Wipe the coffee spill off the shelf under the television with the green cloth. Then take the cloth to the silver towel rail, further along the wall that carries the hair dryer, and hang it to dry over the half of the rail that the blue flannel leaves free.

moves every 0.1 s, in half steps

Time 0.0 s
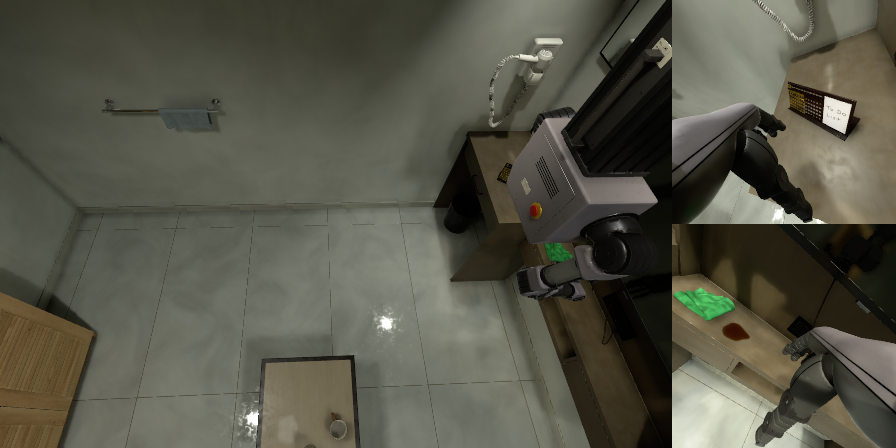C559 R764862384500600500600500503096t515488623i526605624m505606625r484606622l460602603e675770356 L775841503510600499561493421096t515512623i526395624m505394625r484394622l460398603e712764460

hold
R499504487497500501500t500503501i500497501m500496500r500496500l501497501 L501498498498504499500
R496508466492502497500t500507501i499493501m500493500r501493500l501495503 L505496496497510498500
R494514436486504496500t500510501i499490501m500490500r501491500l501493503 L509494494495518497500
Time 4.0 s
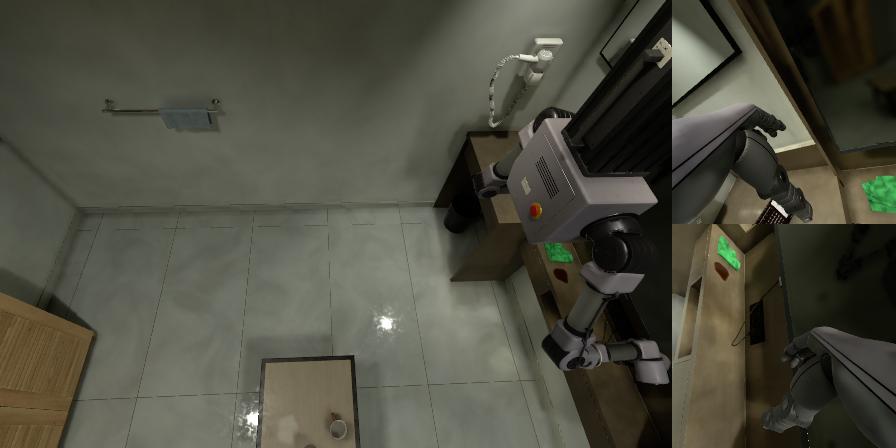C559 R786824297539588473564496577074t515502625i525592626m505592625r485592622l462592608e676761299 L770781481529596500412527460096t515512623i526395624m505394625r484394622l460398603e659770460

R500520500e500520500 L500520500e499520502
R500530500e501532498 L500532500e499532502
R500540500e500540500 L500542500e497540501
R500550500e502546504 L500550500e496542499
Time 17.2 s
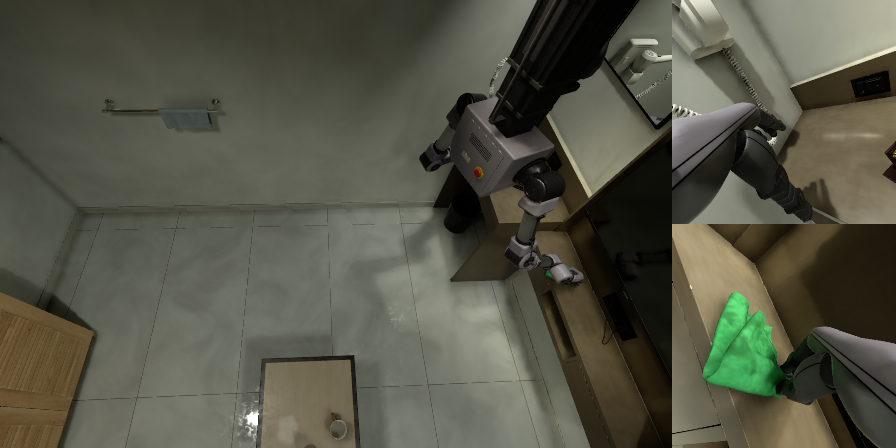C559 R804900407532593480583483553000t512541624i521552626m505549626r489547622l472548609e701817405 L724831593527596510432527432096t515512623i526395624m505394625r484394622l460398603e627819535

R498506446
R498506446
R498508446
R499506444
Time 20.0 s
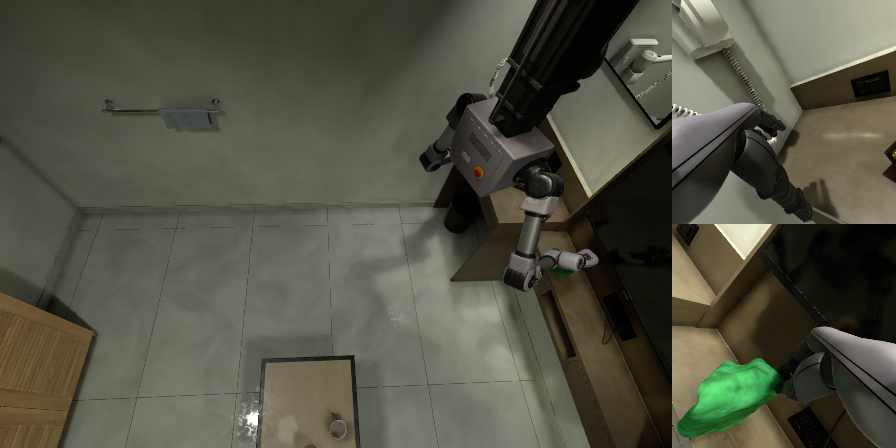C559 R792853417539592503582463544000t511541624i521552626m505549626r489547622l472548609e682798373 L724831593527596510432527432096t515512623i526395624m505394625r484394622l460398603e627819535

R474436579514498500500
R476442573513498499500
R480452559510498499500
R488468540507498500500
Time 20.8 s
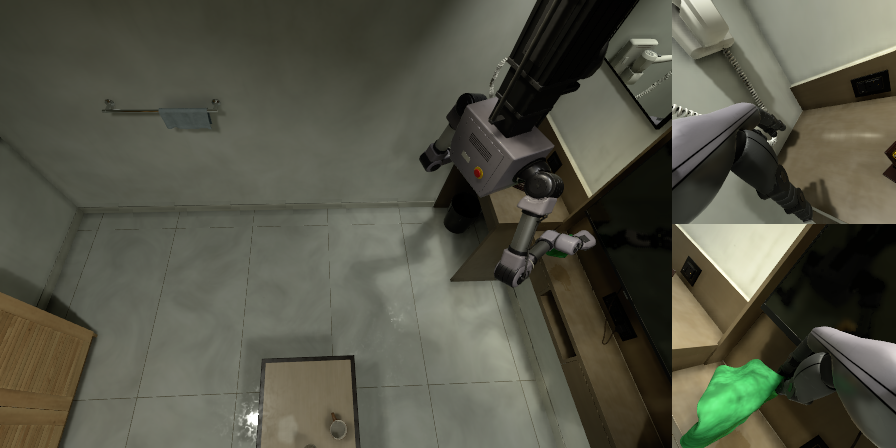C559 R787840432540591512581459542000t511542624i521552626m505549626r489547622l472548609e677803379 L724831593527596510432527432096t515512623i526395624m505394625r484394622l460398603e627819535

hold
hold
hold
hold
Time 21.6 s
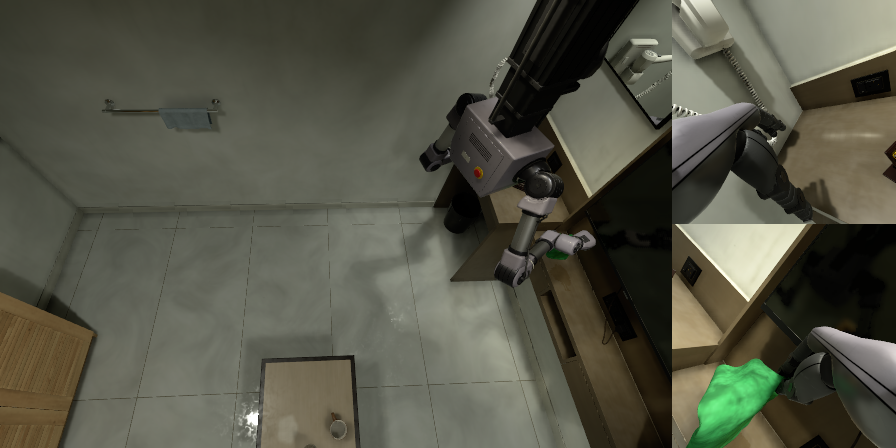C559 R787840432540591512581459542000t511542624i521552626m505549626r489547622l472548609e677803379 L724831593527596510432527432096t515512623i526395624m505394625r484394622l460398603e627819535

hold
hold
hold
hold
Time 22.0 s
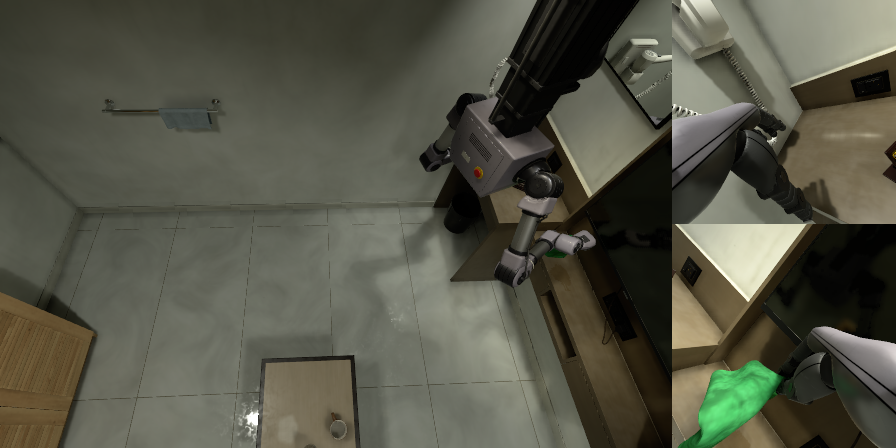C559 R787840432540591512581459542000t511542624i521552626m505549626r489547622l472548609e677803379 L724831593527596510432527432096t515512623i526395624m505394625r484394622l460398603e627819535

hold
hold
hold
hold
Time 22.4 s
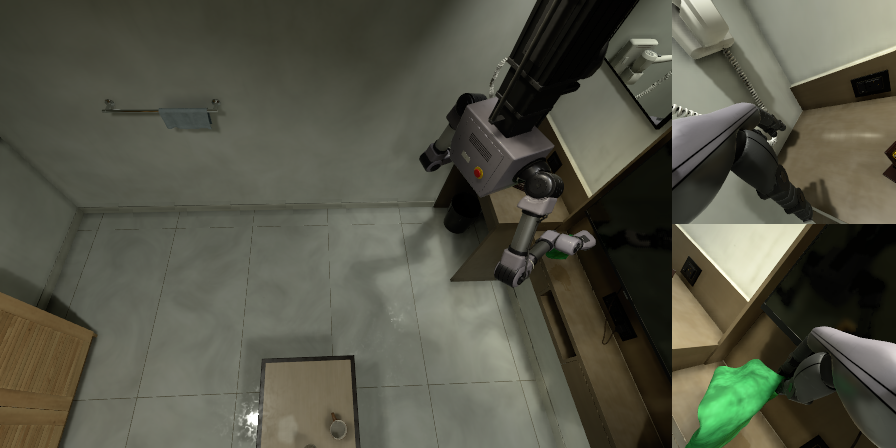C559 R787840432540591512581459542000t511542624i521552626m505549626r489547622l472548609e677803379 L724831593527596510432527432096t515512623i526395624m505394625r484394622l460398603e627819535

hold
hold
hold
hold
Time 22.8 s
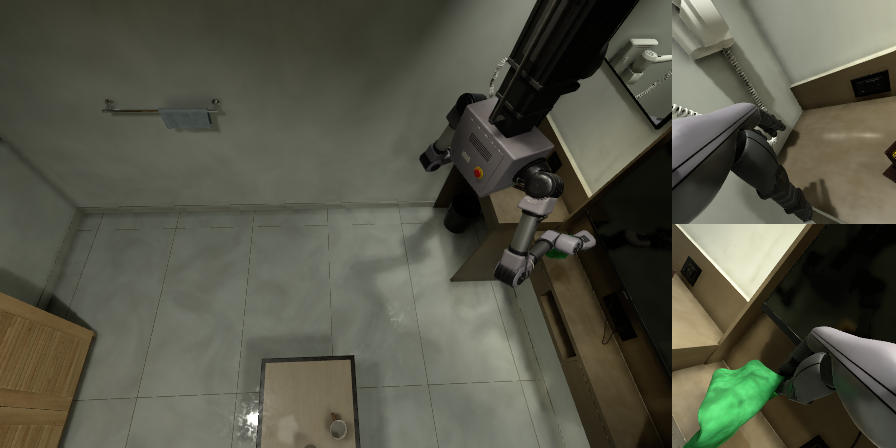C559 R787840432540591512581459542000t511542624i521552626m505549626r489547622l472548609e677803379 L724831593527596510432527432096t515512623i526395624m505394625r484394622l460398603e627819535

hold
hold
hold
hold
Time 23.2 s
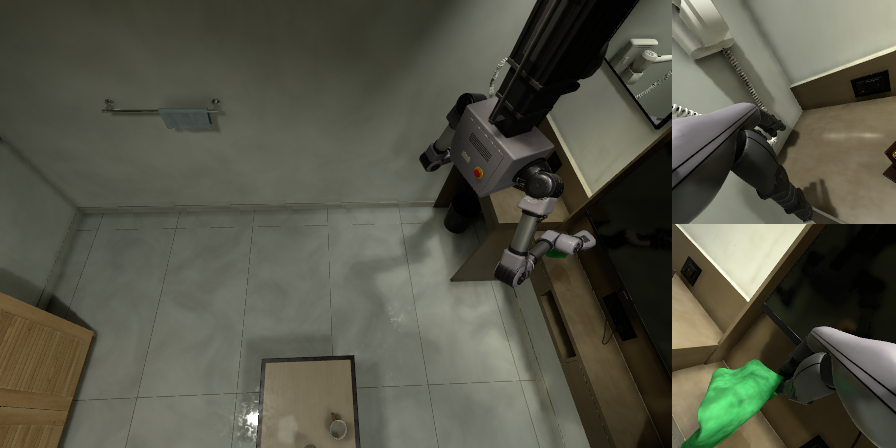C559 R787840432540591512581459542000t511542624i521552626m505549626r489547622l472548609e677803379 L724831593527596510432527432096t515512623i526395624m505394625r484394622l460398603e627819535

hold
hold
hold
hold
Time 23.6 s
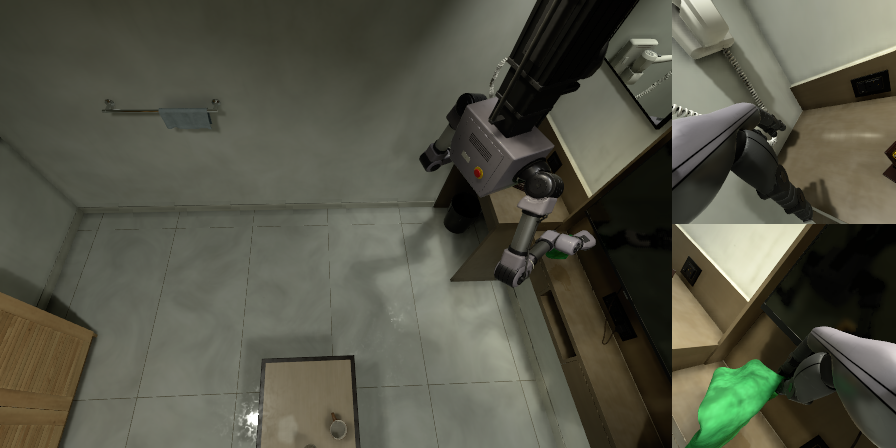C559 R787840432540591512581459542000t511542624i521552626m505549626r489547622l472548609e677803379 L724831593527596510432527432096t515512623i526395624m505394625r484394622l460398603e627819535

hold
hold
hold
hold
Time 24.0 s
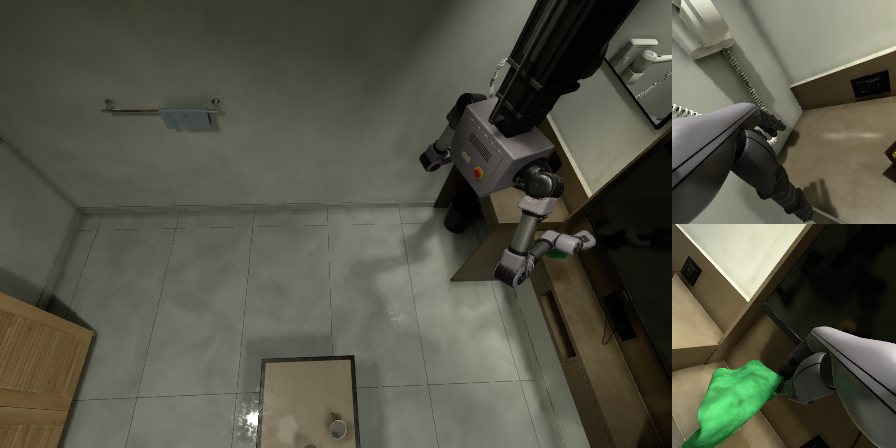C559 R787840432540591512581459542000t511542624i521552626m505549626r489547622l472548609e677803379 L724831593527596510432527432096t515512623i526395624m505394625r484394622l460398603e627819535

hold
hold
hold
hold
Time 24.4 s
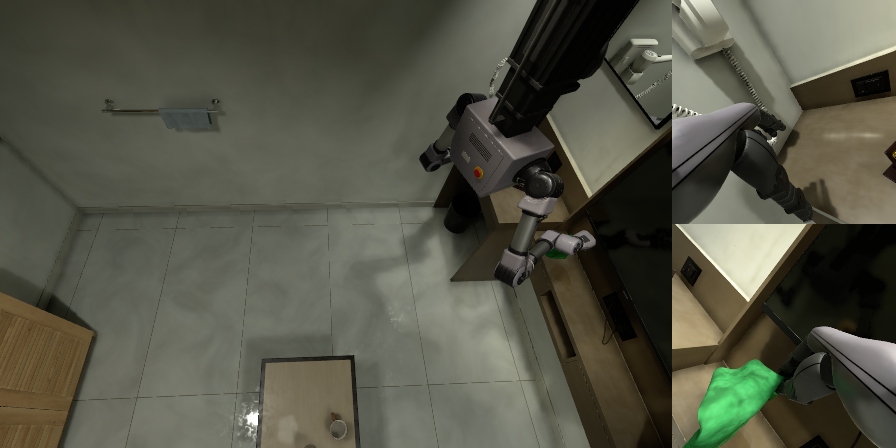C559 R787840432540591512581459542000t511542624i521552626m505549626r489547622l472548609e677803379 L724831593527596510432527432096t515512623i526395624m505394625r484394622l460398603e627819535

hold
hold
hold
B498501501
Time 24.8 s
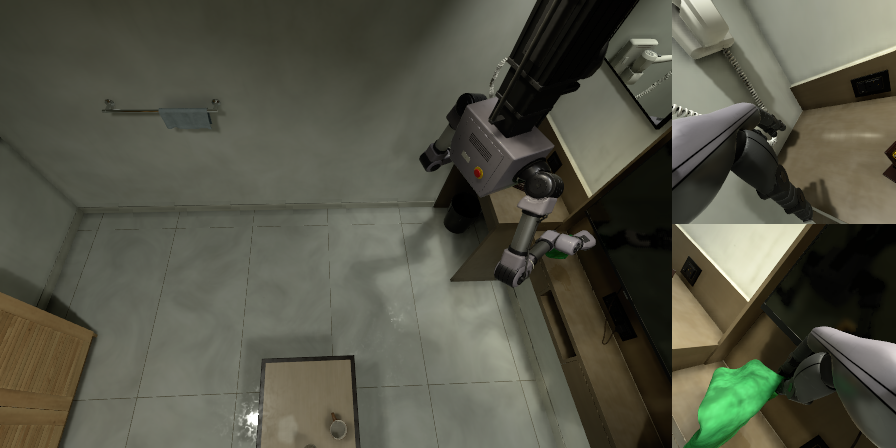C559 R787840432540591512581459542000t511542624i521552626m505549626r489547622l472548609e677803379 L724831593527596510432527432096t515512623i526395624m505394625r484394622l460398603e627819535

B494502502
B488504504
B481507506
B475510509
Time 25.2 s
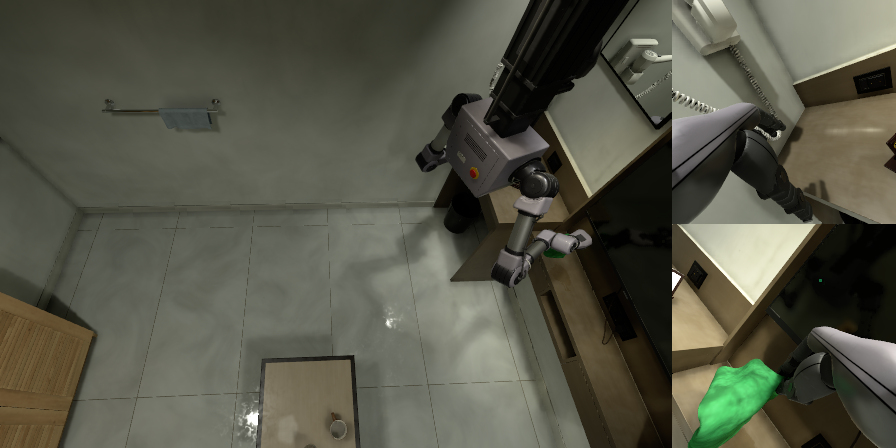C559 R782840434540591513581459543000t511542624i521552626m505549626r489547622l472548609e673803378 L717831593527596511433527431096t515512623i526395624m505394625r484394622l460398603e622819534

B470512511
B465513513
B459515514
B454517516
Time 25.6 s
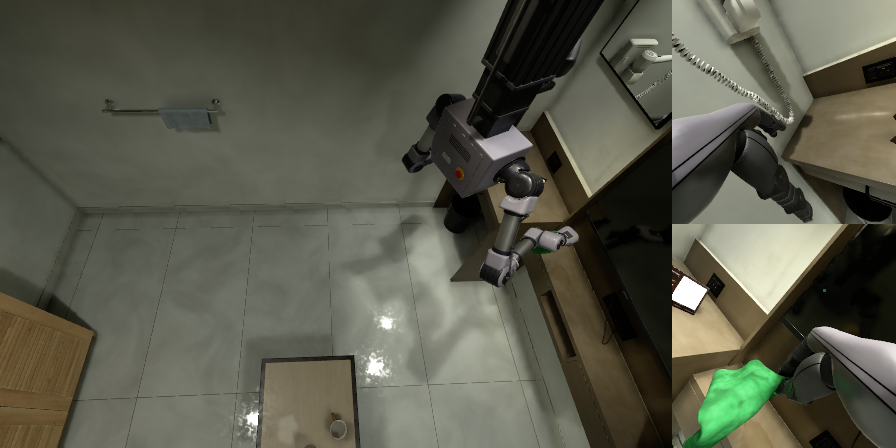C559 R767840438539591514579459546000t511542624i521552626m505549626r489547622l472548609e661803379 L696831595527596512435527429096t515512623i526395624m505394625r484394622l460398603e605819533

B449518518
B445520520
B441521521
B438523521
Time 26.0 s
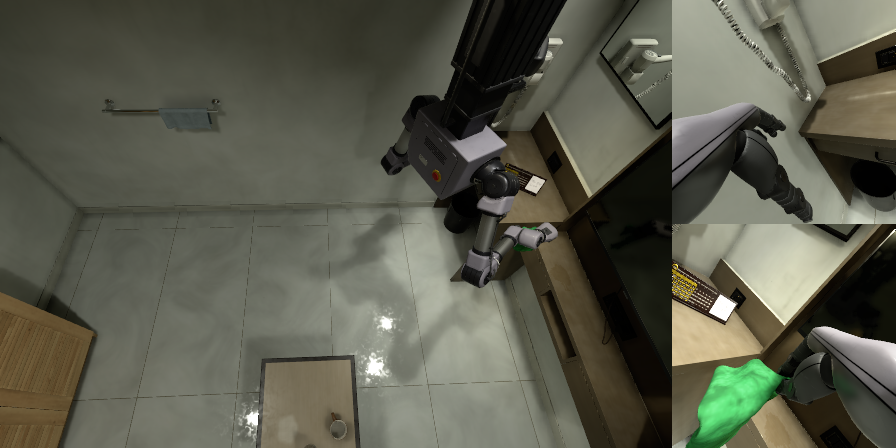C559 R745840443538591516576459550000t511542624i521552626m505549626r489547622l472548609e643803378 L665831596526596513439527425096t515512623i526395624m505394625r484394622l460398603e578819528

B435524523
B431525524
B430525525
B429525525
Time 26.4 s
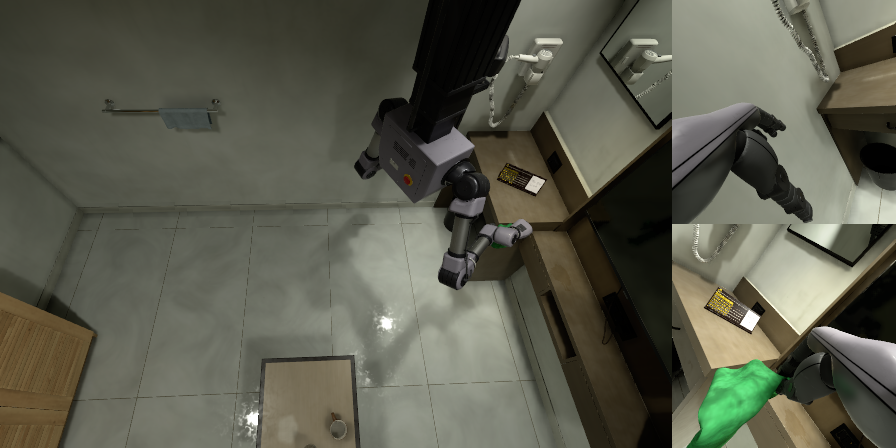C559 R717840447537591519573459555000t511542624i521552626m505549626r489547622l472548609e621803375 L627831594525596515445527421096t515512623i526395624m505394625r484394622l460398603e546819521

B427526526
B427526525
B426526526
B428526525
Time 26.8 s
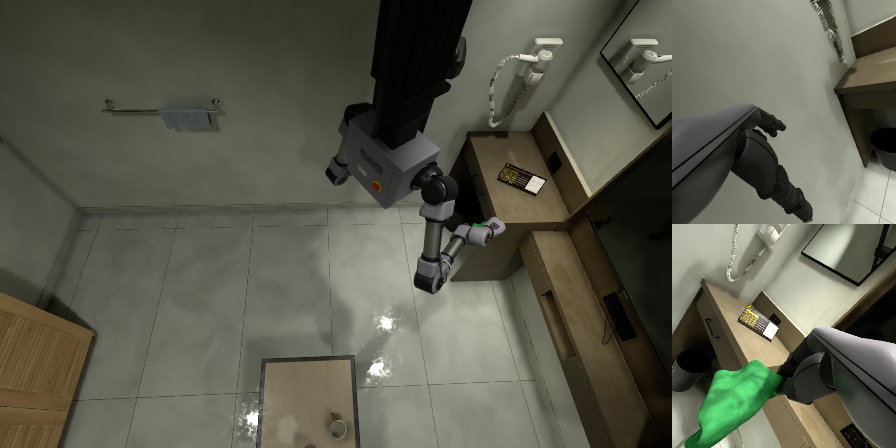C559 R687840450535591522568459561000t511542624i521552626m505549626r489547622l472548609e596803371 L586831589524596517451527417096t515512623i526395624m505394625r484394622l460398603e511819511

B428526525
B430525525
B431524525
B434524523
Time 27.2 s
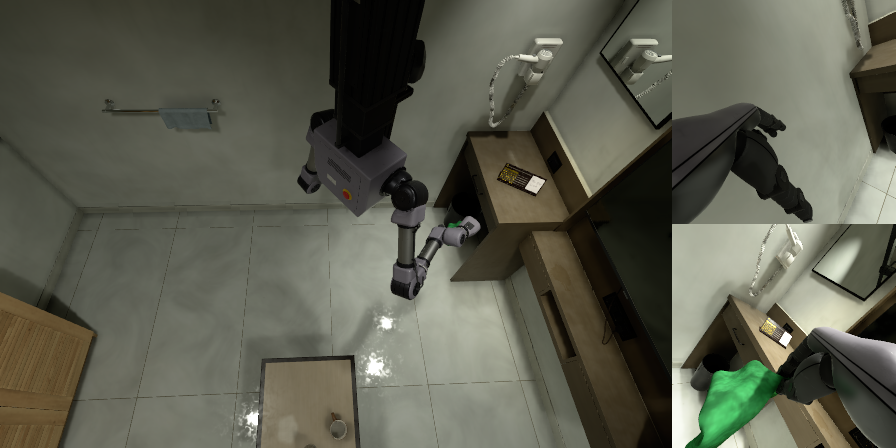C559 R659840450534591524564459565000t511542624i521552626m505549626r489547622l472548609e574803365 L548831582523596518457527414096t515512623i526395624m505394625r484394622l460398603e478819498

B437523522
B441522521
B445520520
B449518518
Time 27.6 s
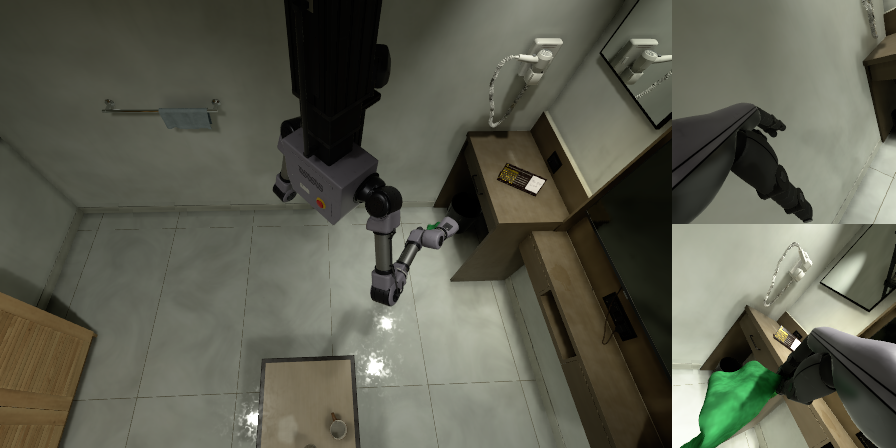C559 R634840449532591526560459569000t511542624i521552626m505549626r489547622l472548609e554803359 L516831574521596520462527411096t515512623i526395624m505394625r484394622l460398603e451819486

B454517516
B459515514
B464514513
B469511511
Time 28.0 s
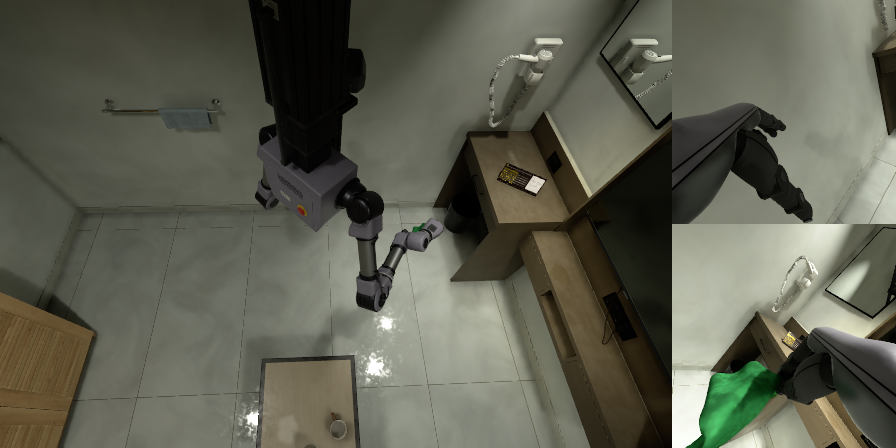C559 R618841447531591527557459571000t511542624i521552626m505549626r489547622l472548609e541803353 L495831567520596520465526410096t515512623i526395624m505394625r484394622l460398603e432819476

B475509509
B481507506
B487505504
B493503503
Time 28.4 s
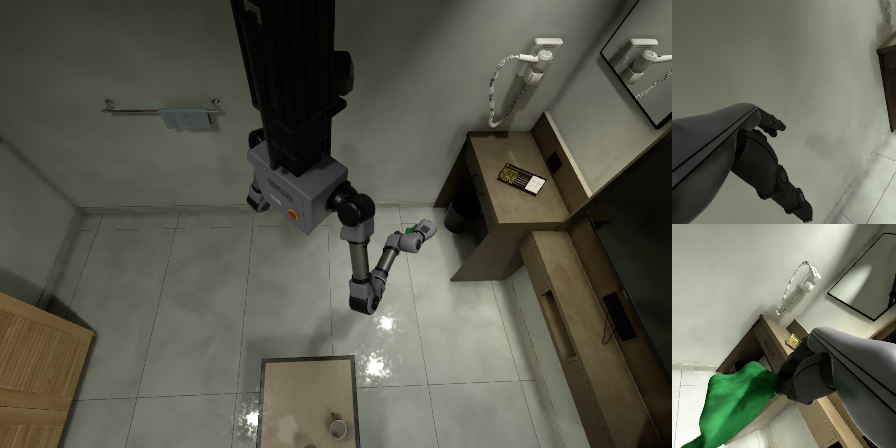C559 R611840446531591528556459572000t511542624i521552626m505549626r489547622l472548609e534803350 L486831564520596521467527409096t515512623i526395624m505394625r484394622l460398603e423819471

B497502502
B499504502
B497509504
B495515508
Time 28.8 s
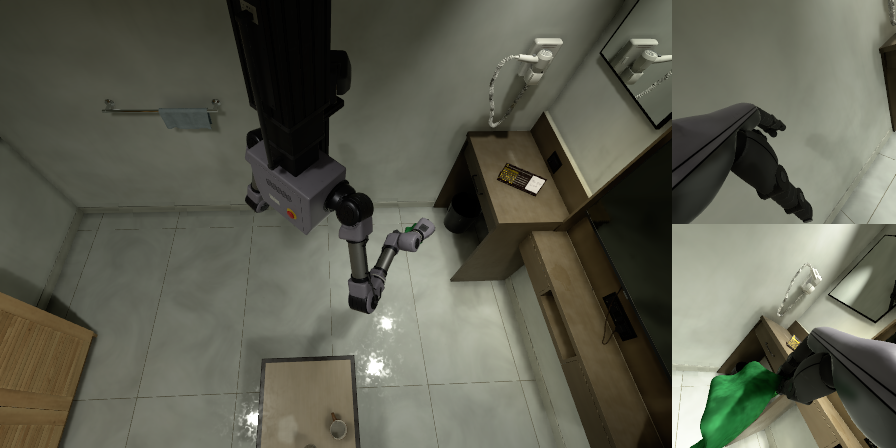C559 R609840448531591528555459573000t511542624i521552626m505549626r489547622l472548609e533803351 L483831565520596521468527409096t515512623i526395624m505394625r484394622l460398603e421819471

B492520511
B491524513
B489529515
B488534517
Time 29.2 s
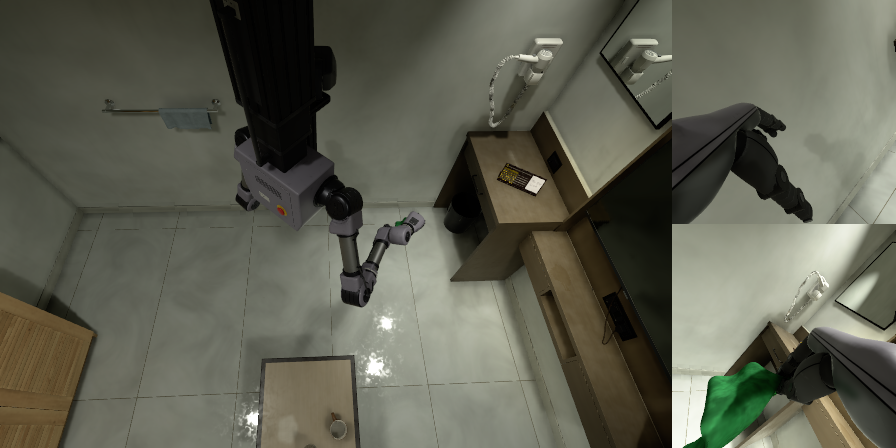C559 R598840457529591529552459575000t511542624i521552626m505549626r489547622l472548609e526803357 L467831570519596522471527408096t515512623i526395624m505394625r484394622l460398603e410819473

B485539520
B484542523
B482546525
B481550527
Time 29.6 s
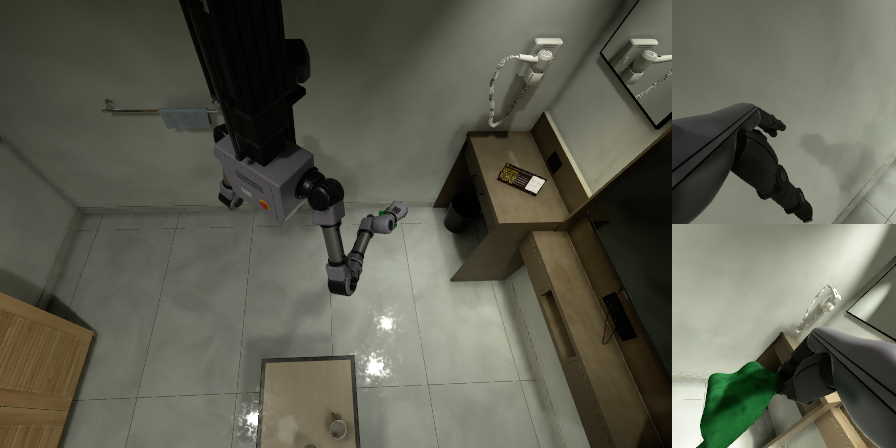C559 R578840472527591531547459578000t511542624i521552626m505549626r489547622l472548609e514803367 L440831576518596523478527406096t515512623i526395624m505394625r484394622l460398603e391819475

B479554528
B478557530
B477560532
B476562533
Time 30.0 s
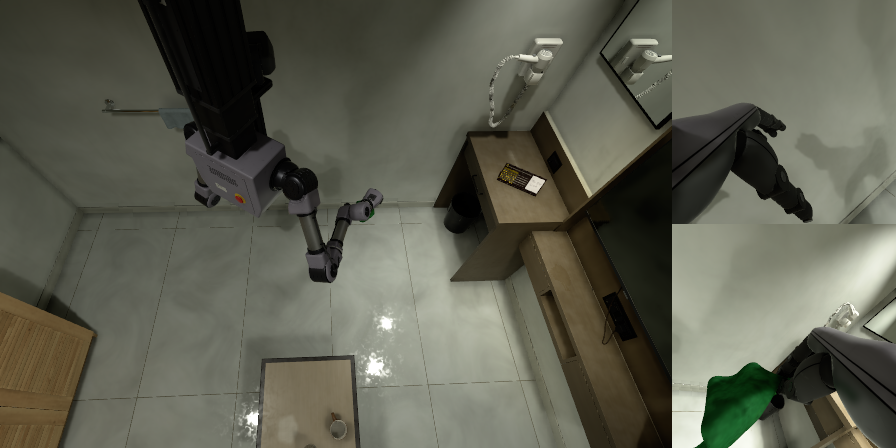C559 R550840490525591533540459582000t511542624i521552626m505549626r489547622l472548609e496803379 L404831581516596524486527405096t515512623i526395624m505394625r484394622l460398603e364819477

B474566535
B474567536
B473570538
B472572539
